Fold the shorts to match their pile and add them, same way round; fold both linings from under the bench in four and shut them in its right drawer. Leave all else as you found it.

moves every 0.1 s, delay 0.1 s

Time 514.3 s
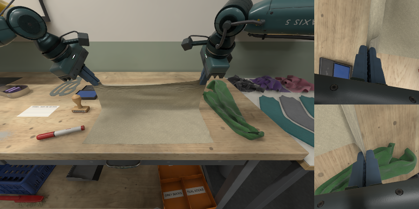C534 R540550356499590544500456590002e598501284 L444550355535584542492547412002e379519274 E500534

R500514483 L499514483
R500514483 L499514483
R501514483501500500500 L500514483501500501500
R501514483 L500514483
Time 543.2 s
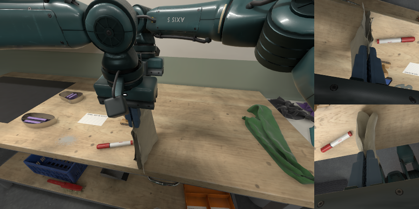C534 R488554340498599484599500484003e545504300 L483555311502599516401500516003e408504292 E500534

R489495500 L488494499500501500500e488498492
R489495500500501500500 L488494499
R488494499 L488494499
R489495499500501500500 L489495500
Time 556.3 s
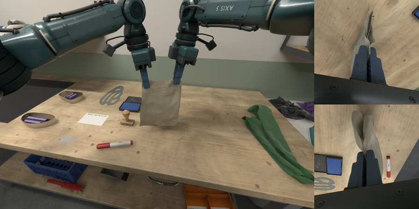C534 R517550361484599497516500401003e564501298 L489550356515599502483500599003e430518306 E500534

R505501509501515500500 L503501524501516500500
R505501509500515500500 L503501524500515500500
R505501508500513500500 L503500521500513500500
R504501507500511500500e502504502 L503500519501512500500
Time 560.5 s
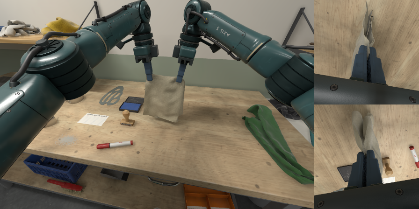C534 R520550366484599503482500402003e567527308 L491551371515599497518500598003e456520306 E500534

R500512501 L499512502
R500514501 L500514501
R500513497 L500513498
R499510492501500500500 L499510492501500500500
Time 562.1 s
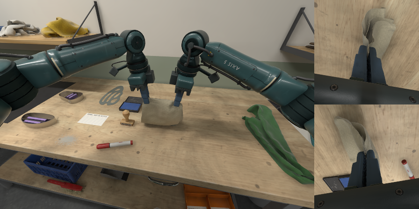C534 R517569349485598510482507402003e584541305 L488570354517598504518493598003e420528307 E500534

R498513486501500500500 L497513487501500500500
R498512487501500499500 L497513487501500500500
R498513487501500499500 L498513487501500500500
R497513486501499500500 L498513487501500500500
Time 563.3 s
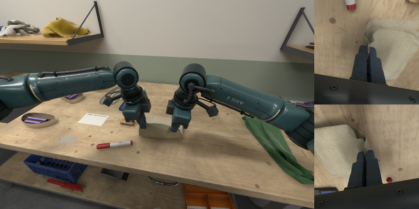C534 R514586334486598515483513402003e588560302 L485587339518598510518486597003e407535303 E500534

R498514490502500500500e491531494 L498514490501500500500
R498514490e493528493 L498514491501500500500
R498512491e494523493 L499512492
R499511492501501499500e495518494 L499510492501500500500
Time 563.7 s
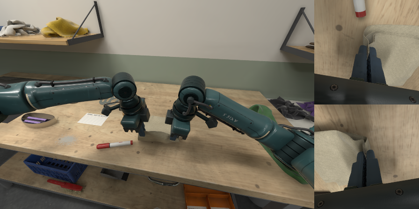C534 R514592330486598517483515403003e585572299 L485593335518598512518485597003e405538302 E500534

R499508493e496514495 L499509493
R499508494e497513495 L499509494
R499509494e498512495 L499508494501500499500
R499509494501500500500e498511494 L499508494
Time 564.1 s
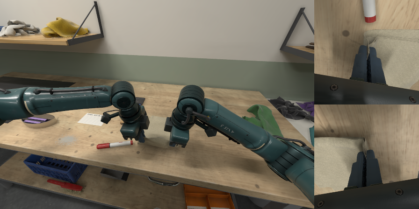C534 R513596327487597518482516403003e583578296 L484597332518598513517484597003e403539301 E500534

R498508493e498511494 L499508493
R498508493e498511494 L499508494
R499507495e499508496 L499507495
Re500504498
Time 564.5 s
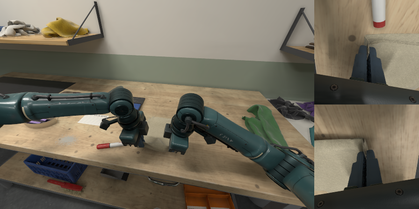C534 R513600324487597519482517403003e583582294 L484601329519597514517483597003e402541301 E500534

L499502500
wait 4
R500501501
hold
R500501500
hold
hold
R500501500500500500523 L500501500500500500523
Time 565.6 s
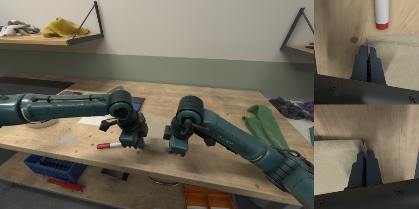C534 R513600324487597519482517403003e582582294 L484601329519597514517483597003e402541301 E500534

hold
hold
hold
L500500500
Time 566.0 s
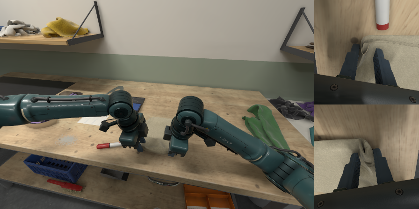C534 R513601324487597519482517403026e583583294 L484601329519597514517483597026e402541301 E500534

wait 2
R499500500500499500500
R499500499500498500500 L499499499
R500499499500497500500
R500499499500497500500 L500499499
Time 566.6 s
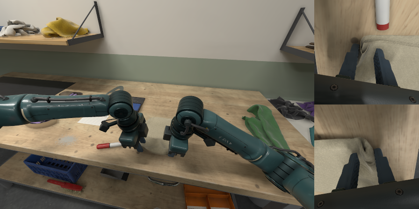C534 R512601324487597519484517403026e583582294 L483601329519597514517483597026e402541301 E500534

R500499499500497500500 L500499498
R500499497500496500500 L500499497
R499498494500495500500 L499498495
R499498492500494500500 L498498492
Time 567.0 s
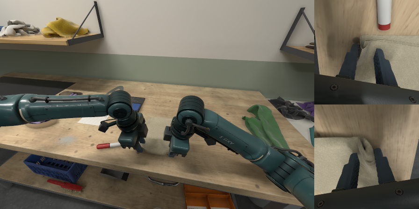C534 R512600323486597518490517402026e583582294 L483601328519597514517483597026e401541300 E500534

R499497491500494500500 L498498490
R498497490500494500500 L498497490
R498497490500494500500 L498497491
R499496491500493500500e506492502 L498496491
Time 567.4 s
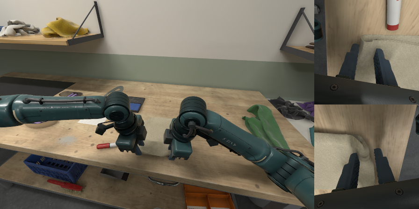C534 R512599319484597517498517402026e583582294 L483600324519597514517483597026e400540300 E500534

R503489493500490500500e512482505 L495489494
R507481495500488500500e515475507 L492481498
R509478497500487500500e516473506 L490477500e492486494
R509477497500486500500e516472505 L491477500
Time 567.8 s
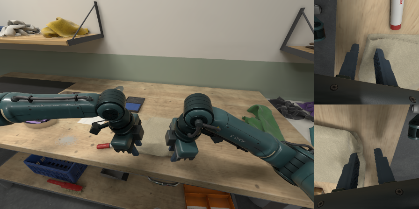C534 R513593316482597515514518403026e589572296 L480594322519597514517483597026e397536297 E500534

R510477497500486500500e515472503 L491477500
R509478497500487500500e513473502 L491478500
R505486498500492500500 L494486500
hold
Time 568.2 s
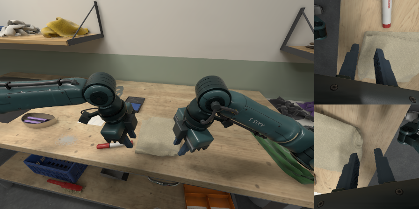C534 R517583314479597512533518407026e595562297 L476584322519597514517482597026e394532294 E500534

L500500500
hold
R500500500
R500496500e501496500 L500497500e501495500
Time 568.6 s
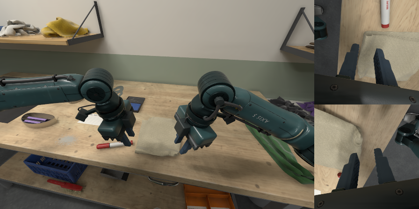C534 R517583314479597511534518407026e595562297 L476584322519597514517483597026e394532294 E500534

R500490500e501489500 L500490500e501488500
R500483500e500483500 L500482500e501483500
R500477500e500479500 L500477500e501480500
R500474500e499476501 L500474500e501477500
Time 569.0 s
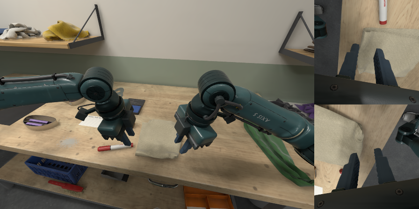C534 R517582314479597511533518407026e595562297 L476583322519597514517483597026e394532294 E500534

R500476500e500478500 L500477500e501478500
R500478500e500478500 L500478500e501478500
R500480500e500479500 L500479500e500478500
R500480500e501480500 L500480500e500479500
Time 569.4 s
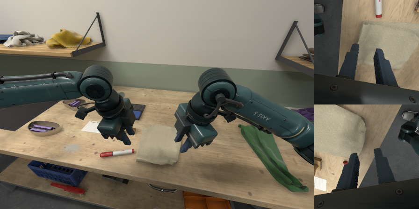C534 R517581314479597511533518407026e595561298 L476582322519597514517483597026e394531294 E500534

R500480500e500480500 L500480500e500480500
R500479500e500480500 L500480500e500480500
R500480500e500480500 L500480500e500480500
R500481500e500480500 L500481500e500480500
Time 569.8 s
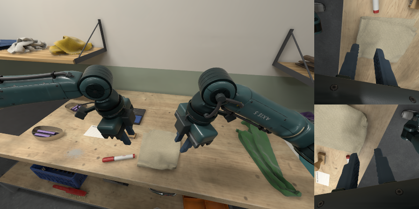C534 R517581314479597511533518407026e594562298 L476582322519597514517483597026e394532294 E500534

R500483500e501482499 L500483500e500482501
R500488500e502486498 L500488500e500485501
hold
hold
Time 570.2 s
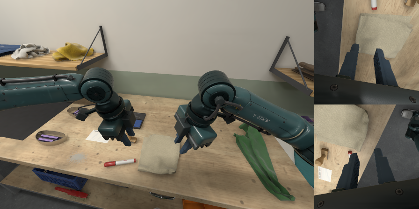C534 R517583314479597511533518407026e595562297 L476584322519597514518483597026e394532294 E500534

hold
hold
hold
hold
B500497499
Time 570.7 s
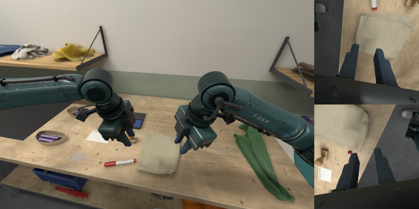C534 R517583314479597511533518407026e595562297 L476584322519597514517483597026e394532294 E500534

B499493497
B499488495
B498484494
B498480492
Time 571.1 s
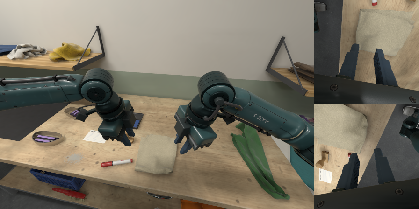C534 R517583314479597511533518407026e594562297 L476584322519597514517483597026e393532294 E500534

B498476491
B497472489
B497470488
B497467487
